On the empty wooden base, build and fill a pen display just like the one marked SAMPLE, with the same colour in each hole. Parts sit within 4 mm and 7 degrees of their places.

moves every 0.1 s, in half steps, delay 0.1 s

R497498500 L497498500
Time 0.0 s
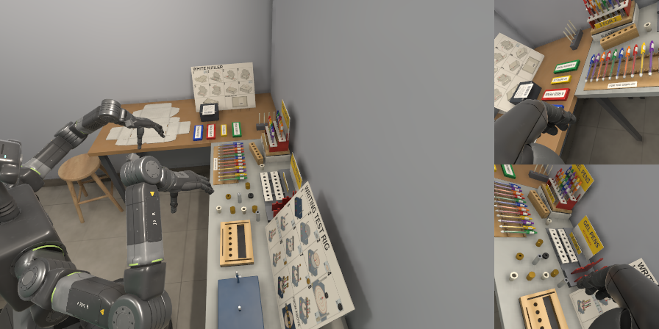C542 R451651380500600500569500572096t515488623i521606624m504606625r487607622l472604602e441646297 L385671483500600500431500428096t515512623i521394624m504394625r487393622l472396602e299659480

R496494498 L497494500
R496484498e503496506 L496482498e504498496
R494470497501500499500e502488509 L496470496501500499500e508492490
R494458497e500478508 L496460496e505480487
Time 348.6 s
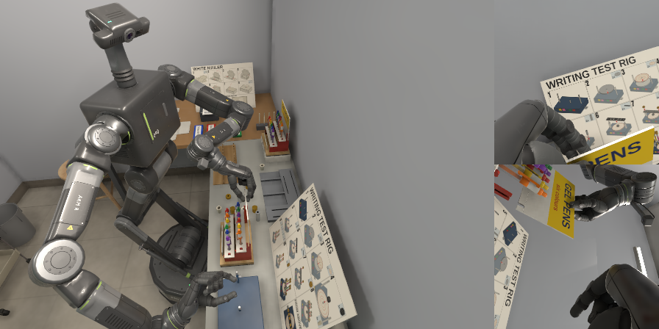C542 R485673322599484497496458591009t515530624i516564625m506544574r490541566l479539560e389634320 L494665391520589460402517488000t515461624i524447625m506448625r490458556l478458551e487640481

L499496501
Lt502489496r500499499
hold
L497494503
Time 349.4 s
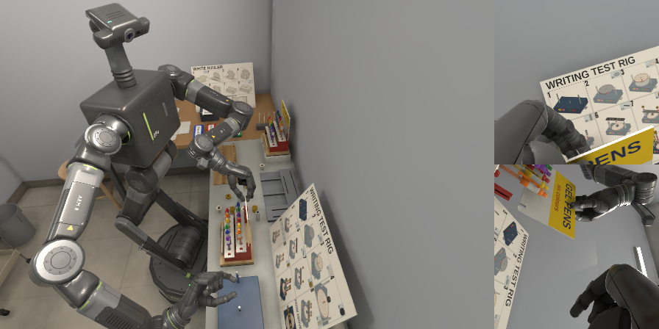C542 R485673322599484497496458591009t515530624i516564625m506544574r490541566l479539560e389634320 L494664391520589460402516488000t515461624i524447625m506448625r490457556l478458551e487640481

L500500503501502501500
L498504504506504503500e504490499
L498510504506504503500e507482499
L500512503e507482499
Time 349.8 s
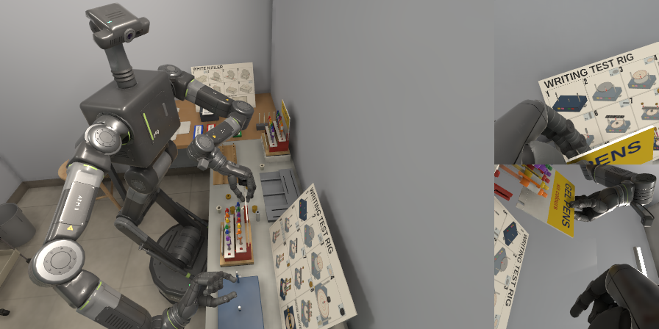C542 R485673322599484497496458591009t515530624i516564625m506544574r490541566l479539560e389634320 L494665391518591462402515491000t515461624i524447625m506448625r490457556l478458551e488639481

L500514503500502500500e503492500
L497518503e500502500
L497516503
hold
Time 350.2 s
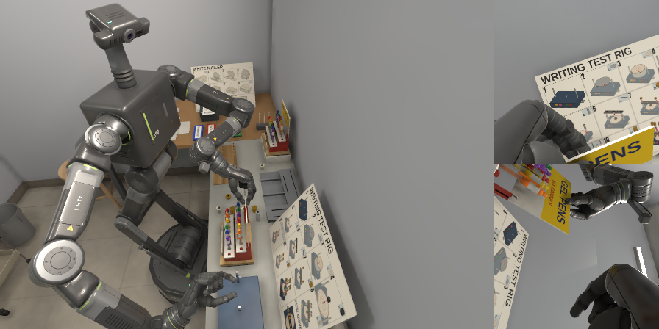C542 R485673322599484497496458591009t515530624i516564625m506544574r490541566l479539560e389634320 L493669391517591462401515492000t515461624i524447625m506448625r490457556l478458551e489637482

hold
hold
L499510501
L499524501
L499524501
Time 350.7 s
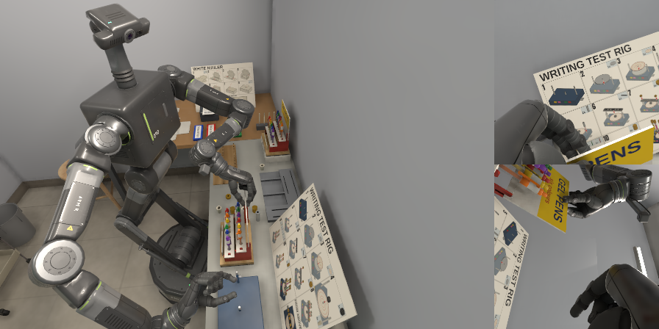C542 R485673322599484497496458591009t515530624i516564625m506544574r490541566l479539560e389634320 L493671391517591462401515492000t515461624i524447625m506448625r490457556l478458551e488638482

L500514500
L499506499
L497502494
L499502493
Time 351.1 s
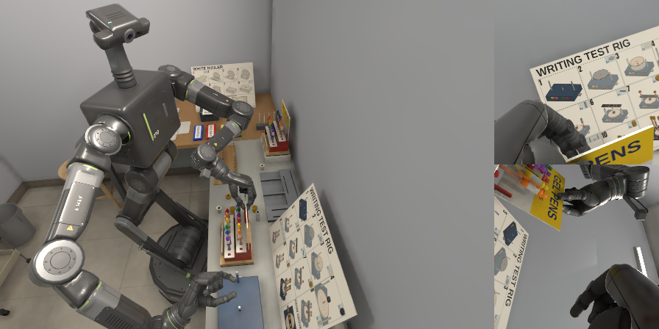C542 R485673322599484497496458591009t515530624i516564625m506544574r490541566l479539560e389634320 L493674391517591462402515492000t515461624i524447625m506448625r490457556l478458551e488640482

L500502494
L500502494
L500498494
L499498499
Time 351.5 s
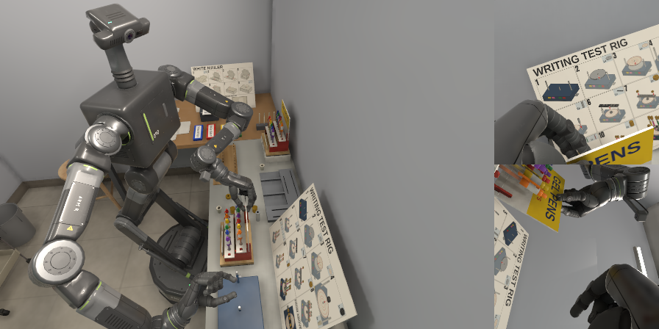C542 R485673322599484497496458591009t515530624i516564625m506544574r490541566l479539560e389634320 L494675389517591462401515492000t515461624i524447625m506448625r490457556l478458551e487641480

L500498506
L498500510
L498500510
L498500510
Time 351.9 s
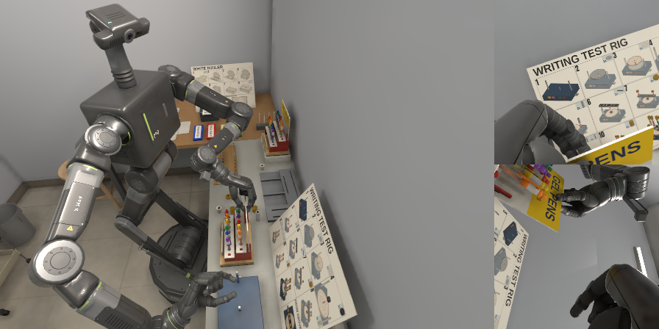C542 R485673322599484497496458591009t515530624i516564625m506544574r490541566l479539560e389634320 L493675389517591462401515492000t515461624i524447625m506448625r490457556l478458551e487641480

L498500510
hold
hold
L500496503
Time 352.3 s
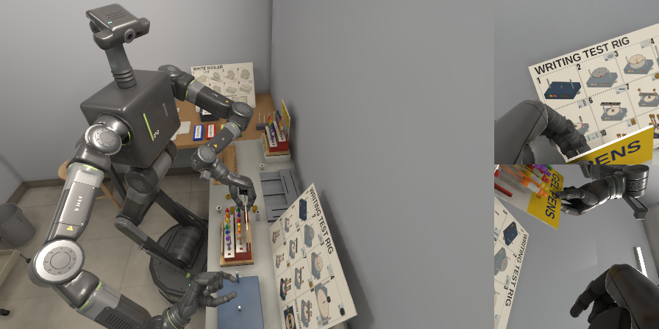C542 R485673322599484497496458591009t515530624i516564625m506544574r490541566l479539560e389634320 L493676390517591462401515492000t515461624i524447625m506448625r490457556l478458551e487641481

hold
hold
hold
hold
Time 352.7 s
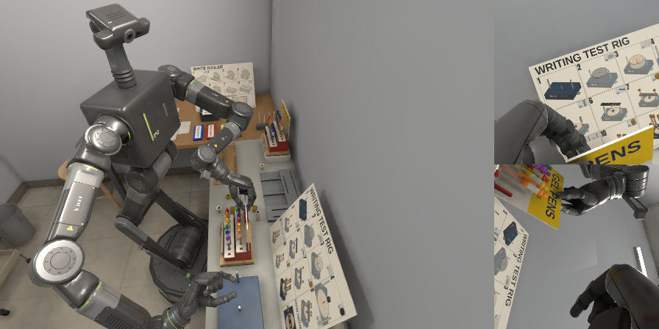C542 R485673322599484497496458591009t515530624i516564625m506544574r490541566l479539560e389634320 L493675390517591462401515492000t515461624i524447625m506448625r490457556l478458551e487641481

hold
L499506501
L500510500
L499508501
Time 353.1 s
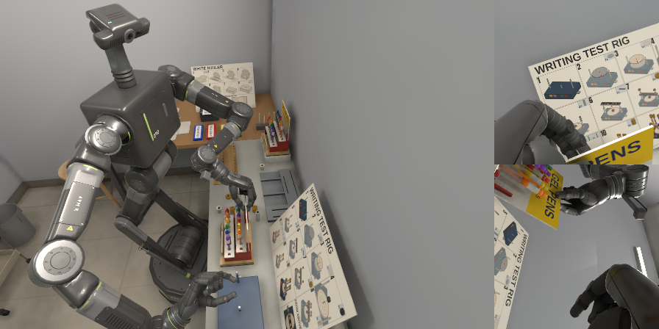C542 R485673322599484497496458591009t515530624i516564625m506544574r490541566l479539560e389634320 L493676390517591462401515492000t515461624i524447625m506448625r490457556l478458551e487642481

Lt501492497i499503499m500503499
Lt500497499i500501499m500501499
L500498503499498501500t500501500i500499500m500499500
Lt500501500i500499500m500499500
L499498501500500500500t500502500i500498500m500498500
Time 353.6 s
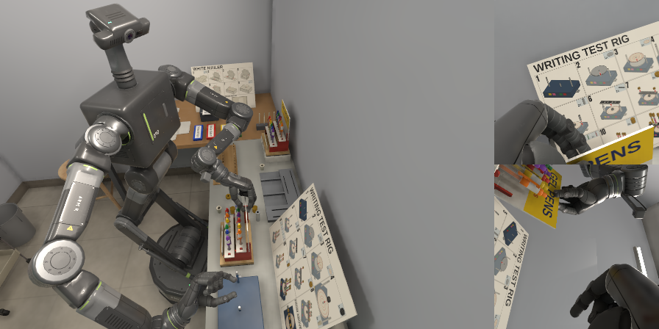C542 R485673322599484497496458591009t515530624i516564625m506544574r490541566l479539560e389634320 L494677390517591462401515491001t515462624i524446625m507447625r490457556l478458551e487642481

Lt500502500i500497500m500497500
Lt500504500i500494500m500494500r500501501l500501501
Lm500494500r500501502l500500503
Lr500501505l500501504
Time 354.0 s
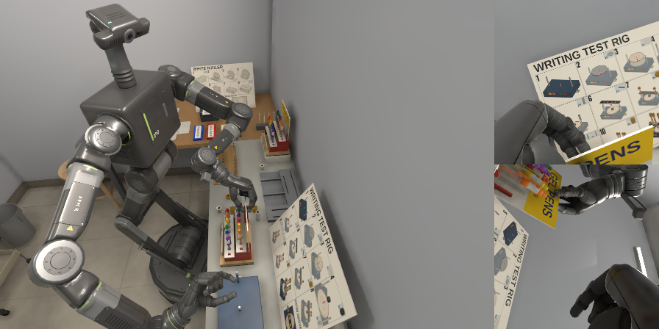C542 R485673322599484497496458591009t515530624i516564625m506544574r490541566l479539560e389634320 L493677390517591462401515491007t515465624i524442625m507443625r490457556l478458551e487642481

Lr500501504l501502506
Lr500501506
Lr500501505l500500502
Lr500501504l500500502
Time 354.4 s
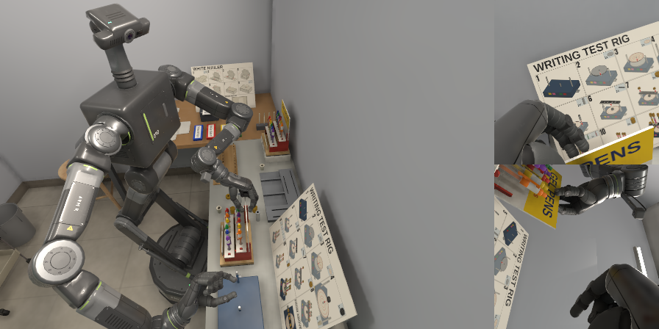C542 R485673322599484497496458591009t515530624i516564625m506544574r490541566l479539560e389634320 L493677390517591462401515491013t515467624i524439625m507439625r490459562l478460557e487642481

Lr500500502
Lr500500501
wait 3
L498498504
hold
L500498503
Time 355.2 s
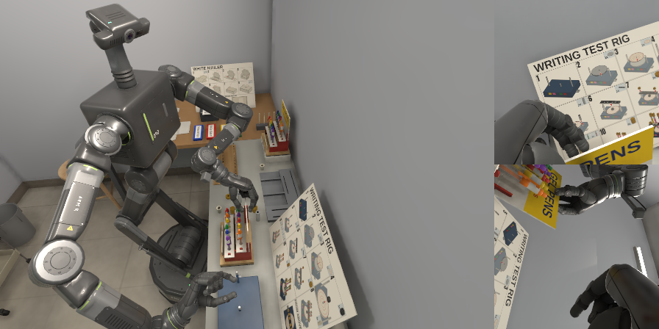C542 R485673322599484497496458591009t515530624i516564625m506544574r490541566l479539560e389634320 L493677390517591462401515491013t515467624i524439625m507439625r490460566l478460559e487642481

hold
L500498503
L498490504e503490497
L497474508e506482497
L494456514500502500500e510480505
L490444525500506500500e515476513
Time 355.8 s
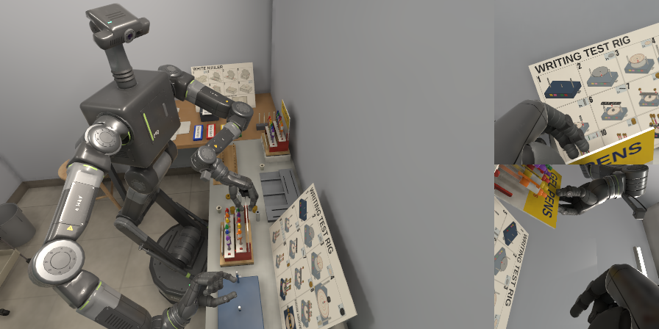C542 R485673322599484497496458591009t515530624i516564625m506544574r490541566l479539560e389634320 L493675391517591462401515491013t515467624i524439625m507439625r490460566l478460559e487641482

L486438538501514504500e521474532
L481438553502524509500e524472554
L473442562504532510500e524470565
L466448569505534509500
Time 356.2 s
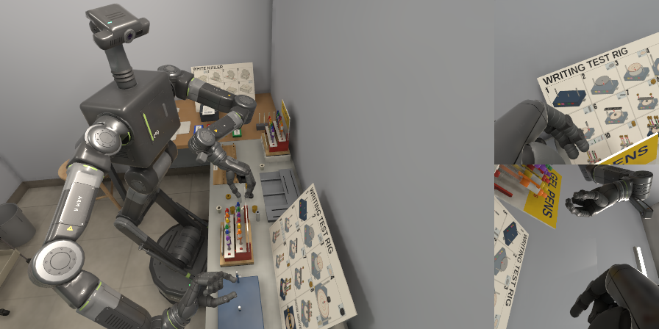C542 R485673322599484497496458591009t515530624i516564625m506544574r490541566l479539560e389634320 L490663397510591461401512501013t515467624i524439625m507439625r490460566l478460559e491636489

L454458569511532506500
L442472569515530502500
L436488564518526499500
L436498558520520498500e507476507
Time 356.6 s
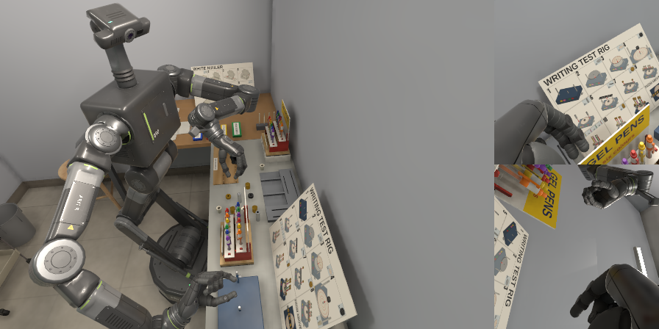C542 R485673322599484497496458591009t515530624i516564625m506544574r490541566l479539560e389634320 L481655412498594466403507524013t515467624i524439625m507439625r490460566l478460559e495631501

L447502546516516496500e508458500
L460502534511512498500e509450498
L476502522508506500500e506458495
Le502478493
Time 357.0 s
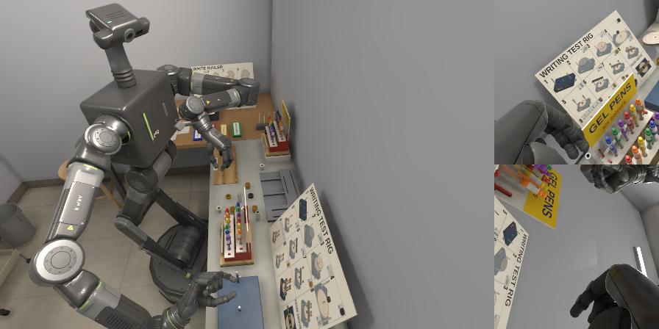C542 R485673322599484497496458591009t515530624i516564625m506544574r490541566l479539560e389634320 L470655422497597477407506537013t515467624i524439625m507439625r490460566l478460559e496624503

hold
L500498503
hold
hold
hold
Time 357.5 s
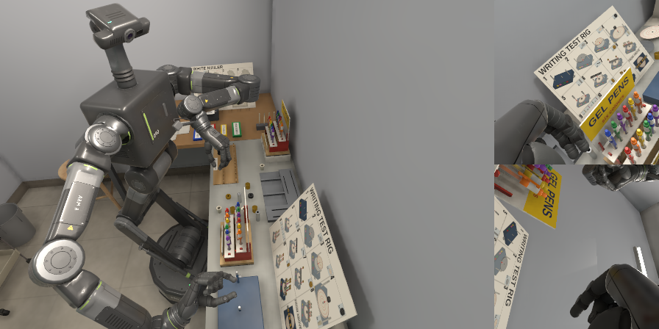C542 R485673322599484497496458591009t515530624i516564625m506544574r490541566l479539560e389634320 L468655423496598479407504537013t515467624i524439625m507439625r490460566l478460559e497621503

hold
hold
hold
L499498501
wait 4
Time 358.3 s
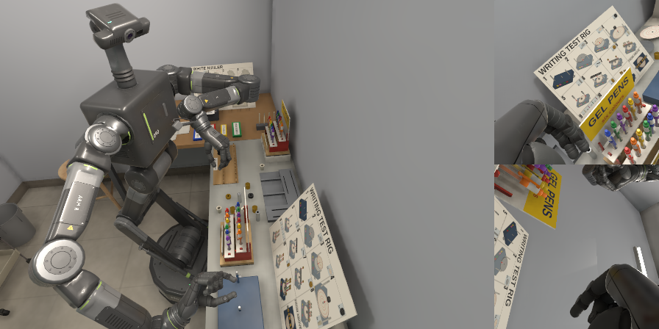C542 R485673322599484497496458591009t515530624i516564625m506544574r490541566l479539560e389634320 L468655423496598479407504537013t515467624i524439625m507439625r490460566l478460559e497621503

hold
hold
hold
hold
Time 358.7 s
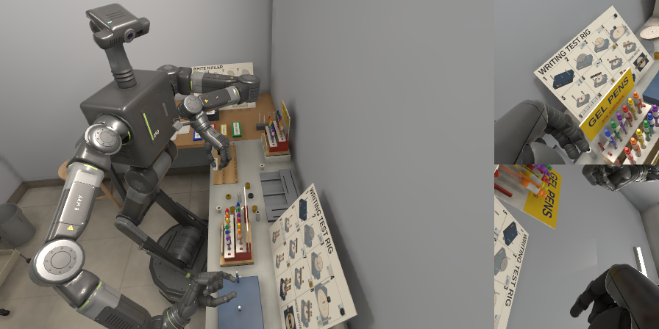C542 R485673322599484497496458591009t515530624i516564625m506544574r490541566l479539560e389634320 L468655423496598479407504537013t515467624i524439625m507439625r490460566l478460559e497621503

done
